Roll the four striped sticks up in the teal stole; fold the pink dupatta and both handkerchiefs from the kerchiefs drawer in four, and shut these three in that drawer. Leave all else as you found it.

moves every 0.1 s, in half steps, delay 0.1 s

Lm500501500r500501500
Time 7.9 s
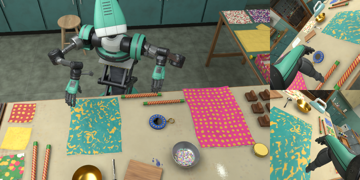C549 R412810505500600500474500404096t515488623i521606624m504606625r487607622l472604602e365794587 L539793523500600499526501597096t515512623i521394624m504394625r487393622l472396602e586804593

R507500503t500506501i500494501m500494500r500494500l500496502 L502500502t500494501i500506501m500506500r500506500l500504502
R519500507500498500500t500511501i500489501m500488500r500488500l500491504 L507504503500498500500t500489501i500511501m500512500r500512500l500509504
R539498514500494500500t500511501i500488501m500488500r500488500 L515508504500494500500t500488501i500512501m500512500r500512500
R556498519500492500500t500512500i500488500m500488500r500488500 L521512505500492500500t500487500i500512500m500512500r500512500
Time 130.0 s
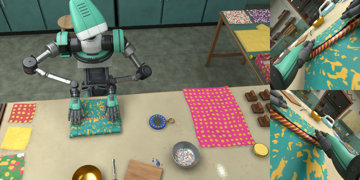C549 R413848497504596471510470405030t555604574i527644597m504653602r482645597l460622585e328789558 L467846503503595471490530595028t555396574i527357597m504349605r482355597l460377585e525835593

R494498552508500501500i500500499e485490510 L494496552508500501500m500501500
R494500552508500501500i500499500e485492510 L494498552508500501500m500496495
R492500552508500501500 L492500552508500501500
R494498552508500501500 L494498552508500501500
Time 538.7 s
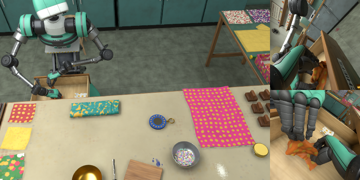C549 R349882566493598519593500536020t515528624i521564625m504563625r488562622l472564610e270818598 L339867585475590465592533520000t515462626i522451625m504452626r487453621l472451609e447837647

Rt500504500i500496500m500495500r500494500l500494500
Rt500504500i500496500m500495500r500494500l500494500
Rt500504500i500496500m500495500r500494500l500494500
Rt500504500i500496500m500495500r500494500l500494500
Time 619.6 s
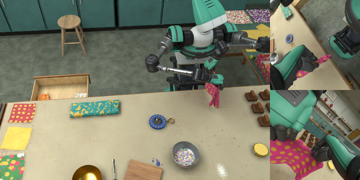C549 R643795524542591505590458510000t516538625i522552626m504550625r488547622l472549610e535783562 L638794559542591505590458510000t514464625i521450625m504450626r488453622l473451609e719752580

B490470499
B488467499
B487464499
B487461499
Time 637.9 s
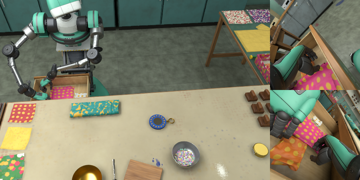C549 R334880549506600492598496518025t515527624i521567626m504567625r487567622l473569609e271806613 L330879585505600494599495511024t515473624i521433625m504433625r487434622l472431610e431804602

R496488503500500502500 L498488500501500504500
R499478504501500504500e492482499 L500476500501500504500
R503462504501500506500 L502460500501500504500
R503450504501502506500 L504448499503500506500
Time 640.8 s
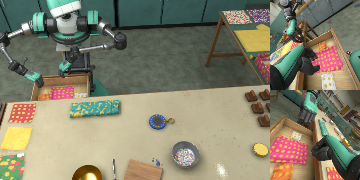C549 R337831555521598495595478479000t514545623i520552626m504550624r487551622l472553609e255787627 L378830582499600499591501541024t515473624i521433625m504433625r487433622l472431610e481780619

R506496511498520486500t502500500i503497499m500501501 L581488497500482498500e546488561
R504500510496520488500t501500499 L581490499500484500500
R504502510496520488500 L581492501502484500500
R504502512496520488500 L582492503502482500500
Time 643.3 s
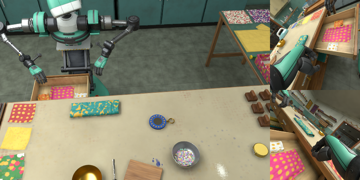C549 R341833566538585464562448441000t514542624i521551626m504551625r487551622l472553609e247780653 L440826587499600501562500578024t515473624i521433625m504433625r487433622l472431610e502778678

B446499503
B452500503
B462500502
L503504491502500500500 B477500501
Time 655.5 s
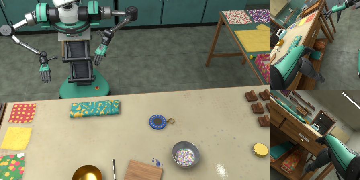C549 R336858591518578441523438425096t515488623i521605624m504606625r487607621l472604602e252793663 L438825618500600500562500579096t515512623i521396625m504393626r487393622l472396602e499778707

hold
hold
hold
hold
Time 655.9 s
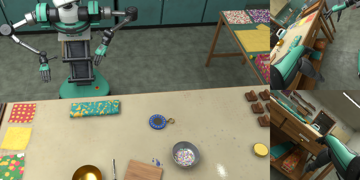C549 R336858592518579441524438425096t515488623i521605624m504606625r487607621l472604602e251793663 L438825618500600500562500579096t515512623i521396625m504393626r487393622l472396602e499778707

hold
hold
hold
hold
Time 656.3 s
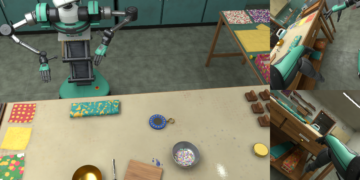C549 R336858591518579441524438425096t515488623i521605624m504606625r487607621l472604602e251793663 L438825618500600500562500579096t515512623i521396625m504393626r487393622l472396602e499778707

done
